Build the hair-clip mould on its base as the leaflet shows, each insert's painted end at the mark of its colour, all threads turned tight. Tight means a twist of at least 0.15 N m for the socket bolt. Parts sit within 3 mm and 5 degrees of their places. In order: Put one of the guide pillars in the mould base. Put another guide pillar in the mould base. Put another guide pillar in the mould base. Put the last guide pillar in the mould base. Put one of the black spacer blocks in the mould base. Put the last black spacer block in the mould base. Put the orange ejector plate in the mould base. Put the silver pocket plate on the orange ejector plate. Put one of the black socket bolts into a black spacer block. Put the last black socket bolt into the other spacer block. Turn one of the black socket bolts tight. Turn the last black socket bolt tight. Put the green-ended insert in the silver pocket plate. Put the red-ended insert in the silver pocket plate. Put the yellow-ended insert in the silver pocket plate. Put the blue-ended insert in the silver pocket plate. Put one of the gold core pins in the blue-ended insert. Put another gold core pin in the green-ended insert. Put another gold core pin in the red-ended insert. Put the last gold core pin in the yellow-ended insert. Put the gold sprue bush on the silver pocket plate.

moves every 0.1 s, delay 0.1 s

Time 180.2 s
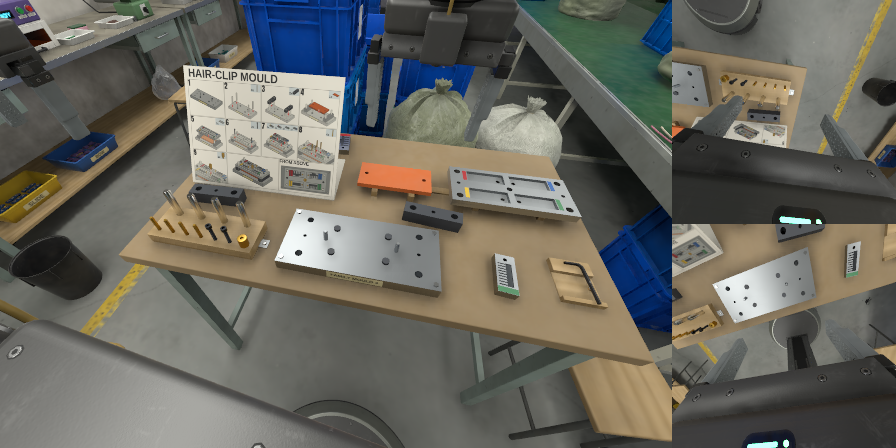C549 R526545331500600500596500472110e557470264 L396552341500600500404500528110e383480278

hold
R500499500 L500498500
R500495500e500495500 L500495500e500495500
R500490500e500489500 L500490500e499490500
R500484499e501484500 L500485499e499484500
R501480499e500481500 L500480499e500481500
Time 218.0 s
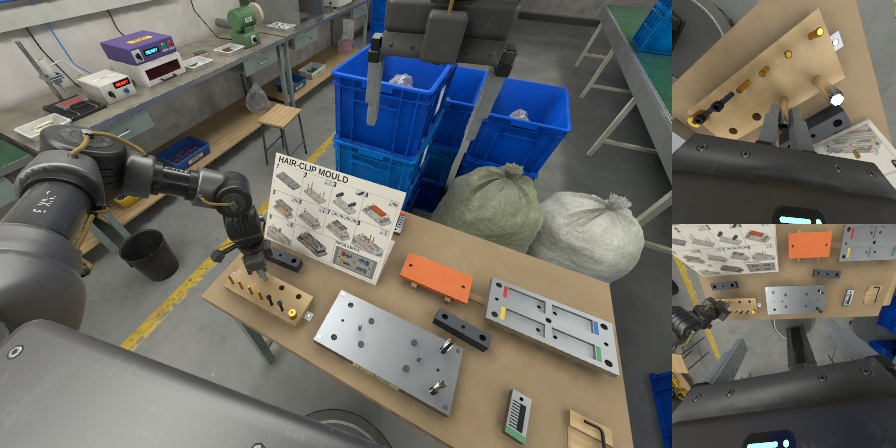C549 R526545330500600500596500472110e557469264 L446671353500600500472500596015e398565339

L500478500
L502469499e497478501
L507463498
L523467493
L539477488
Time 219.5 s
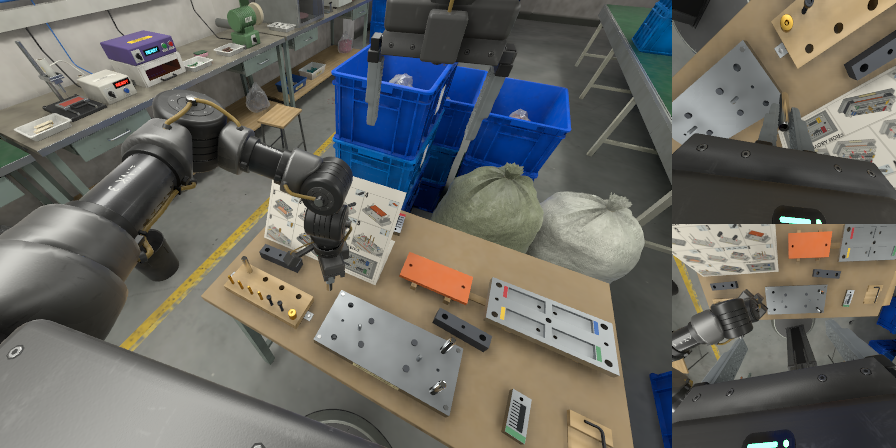C549 R526545330500600500596500472110e557469264 L501653336500600500472500596015e450559349

L526525491
L512526496
L502517500
L499507500
hold
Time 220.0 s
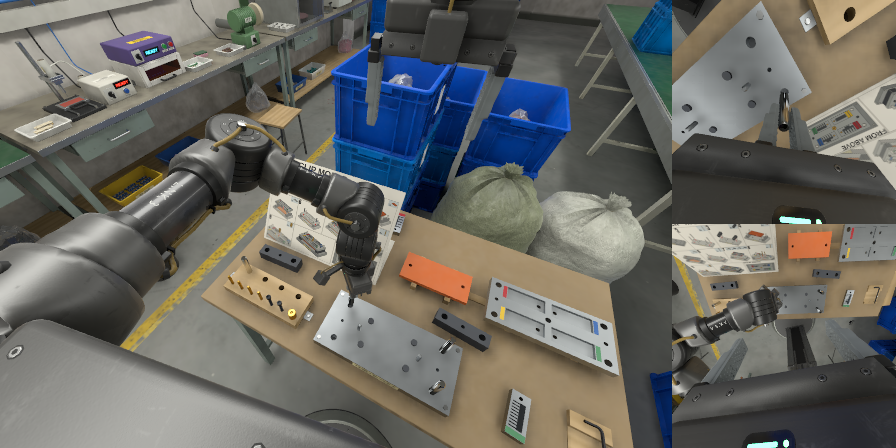C549 R526545330500600500596500472110e557469264 L511663333500600500472500596015e458567347

hold
hold
hold
hold
L500500501
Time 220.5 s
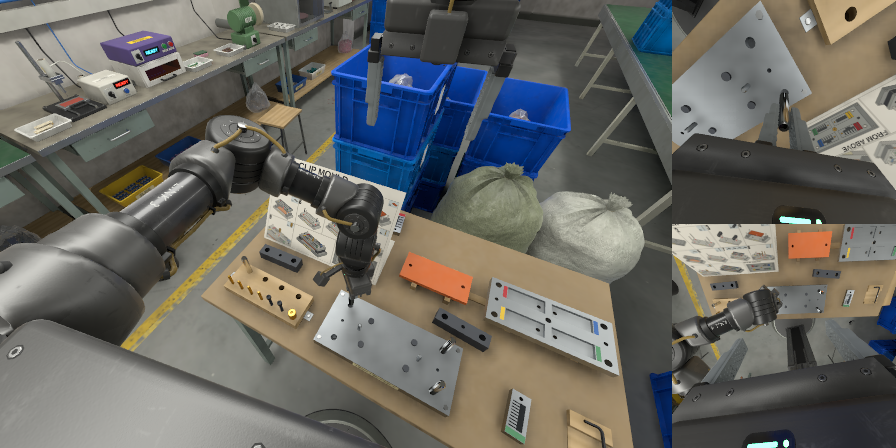C549 R526545330500600500596500472110e557469264 L510663333500600500472500596015e458567347

L501502501
L501504500
L500505499
L500505500
L500505500
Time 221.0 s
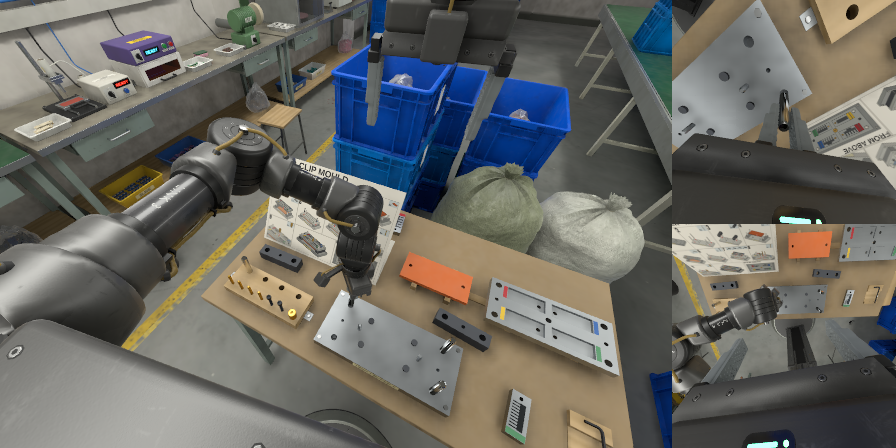C549 R526545330500600500596500472110e557469264 L510665333500600500472500596015e458568347

L500505500
L500505500
L500505499
L500506499
L500506500
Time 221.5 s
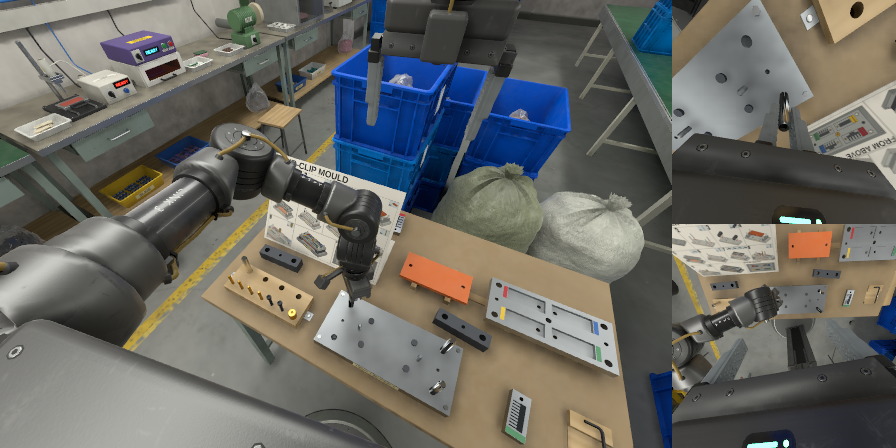C549 R526545330500600500596500472110e557469264 L510668333500600500472500596015e459571346

L500505500
L500505500
L500505500
hold
hold
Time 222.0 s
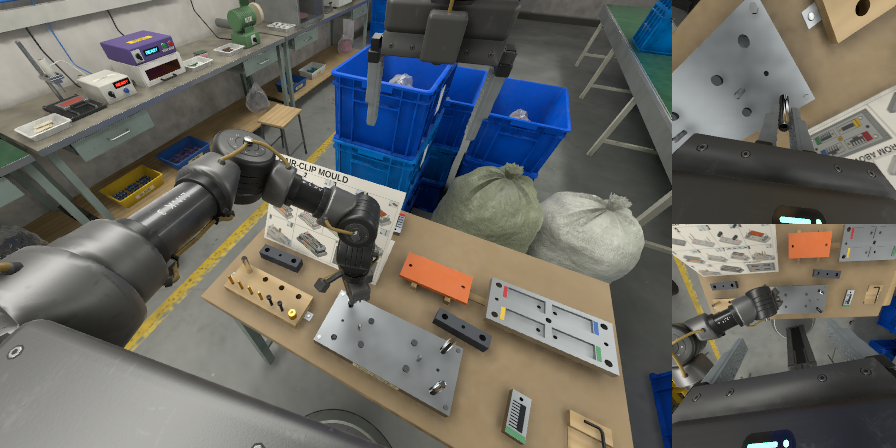C549 R526545330500600500596500472110e557469264 L510671333500600500472500596015e459573346

L500500500500500500521
hold
hold
hold
hold
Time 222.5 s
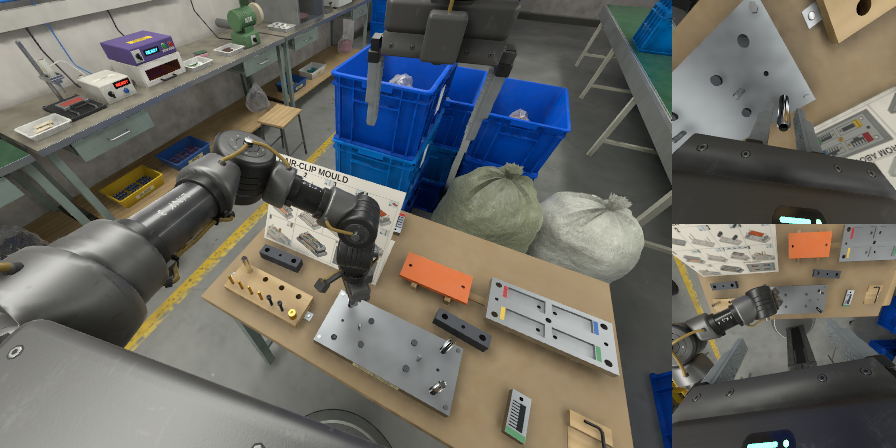C549 R526545330500600500596500472110e557469264 L510671333500600500472500596036e459573346

L500489500
L500472500
L497458501e494467507
L491452503500501500500
L477460508500502501500
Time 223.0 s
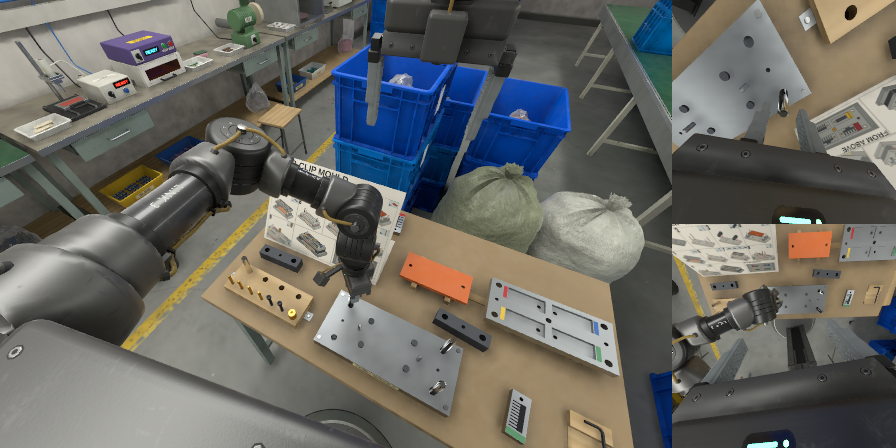C549 R526545330500600500596500472110e557469264 L510658334500600500472500596036e456561348

L462476514500504501500
L450492517500505500500
L446498519499505500500
L446499519499505500500e447493499
L448499518500505500500
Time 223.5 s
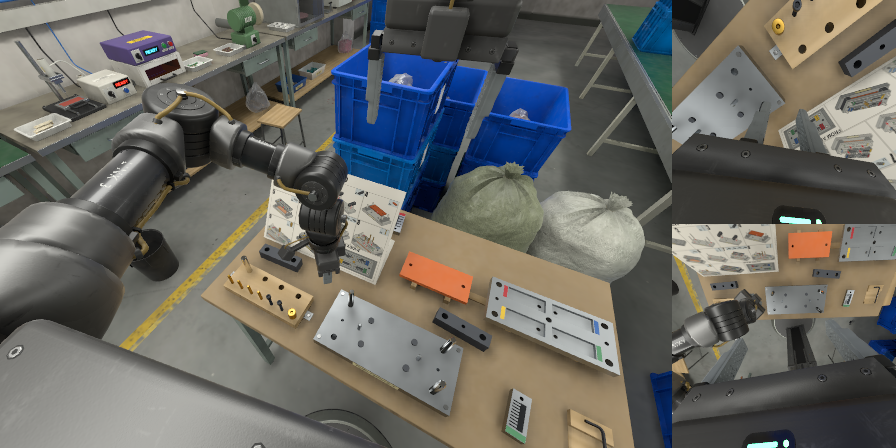C549 R526545330500600500596500472110e557469264 L488649341500600500479500598036e431554349

L449499518500505500500
L448499518500505501500
L447499519500505501500
L447499519500505500500e452493485
L447499519500505500500e455493483
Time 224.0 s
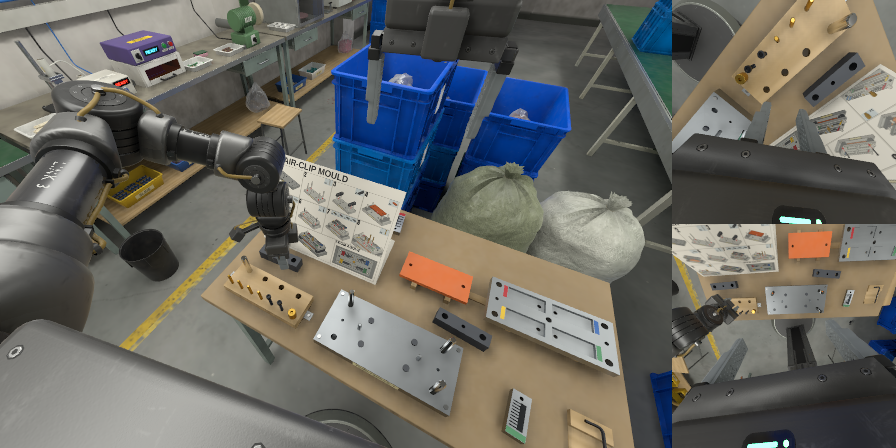C549 R526545330500600500596500472110e557469264 L461649351500600500489500599036e405552343

L448499519500505500500e458494482
L450505517500505500500
L454514516501504500500
L467523512501503501500
L483527507
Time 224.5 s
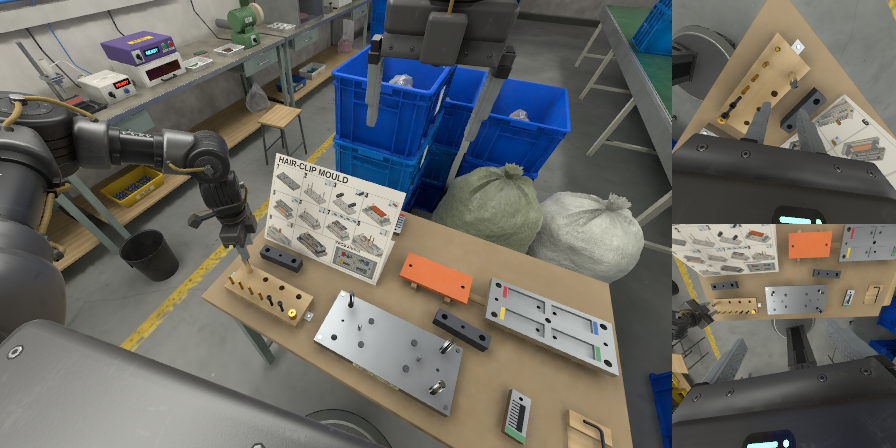C549 R526545331500600500596500472110e557470264 L435653359500600500497500600036e388554335

L495522502
L501511500500500500500
hold
hold
hold
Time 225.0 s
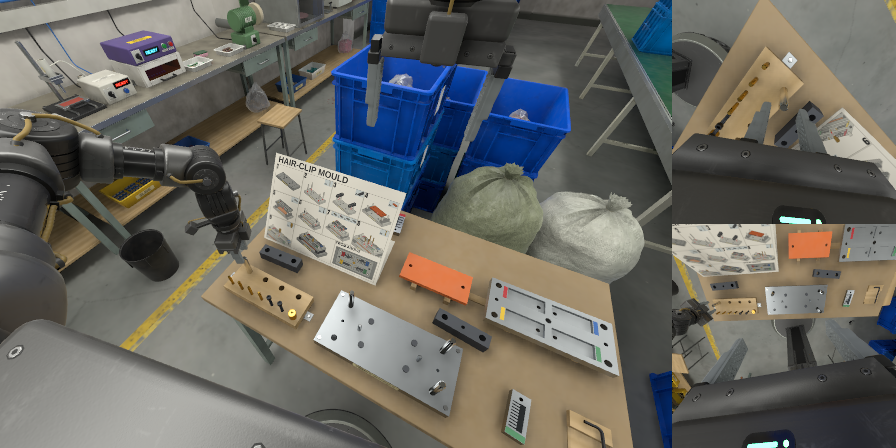C549 R526545330500600500596500472110e557469264 L433661360500600500498500600036e389558335

hold
L500509500
L500518500
L500523500
L500522500
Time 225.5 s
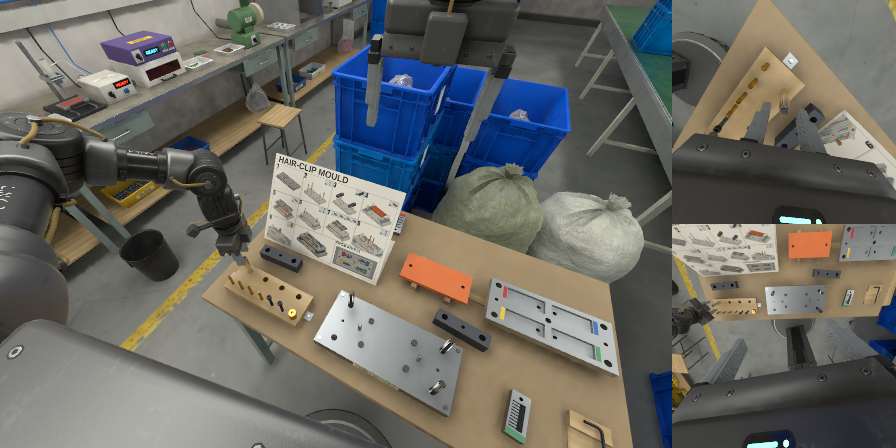C549 R526545330500600500596500472110e557469264 L433665360500600500498500600036e390561335

L500519500e506507503
L500515499e506506503
hold
L500502500
hold
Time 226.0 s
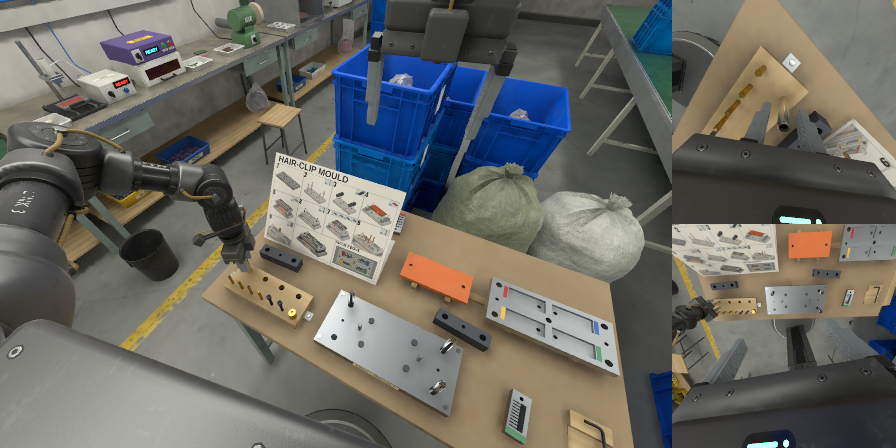C549 R526545330500600500596500472110e557469264 L433672360500600500498500600036e392564336

hold
L500500499500500500464
hold
hold
hold
hold
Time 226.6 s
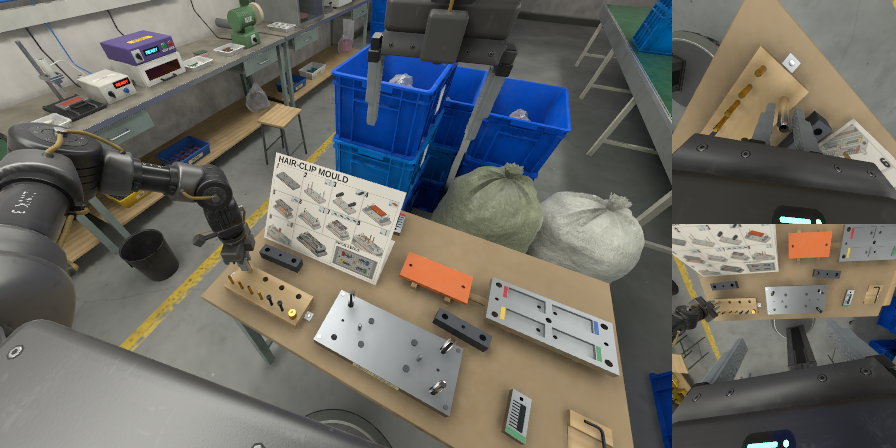C549 R526545330500600500596500472110e557469264 L433673360500600500498500600016e392564336

hold
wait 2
L500494500
L500487500
L501482500
L501478500
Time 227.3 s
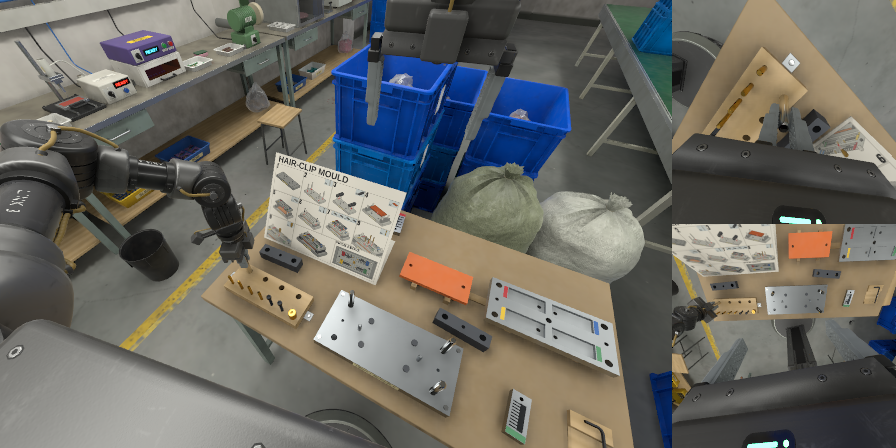C549 R526545330500600500596500472110e557469264 L433668360500600500498500600015e391562336

L502468499
L506461496
L520465485
L533475474e513486509
L543486468
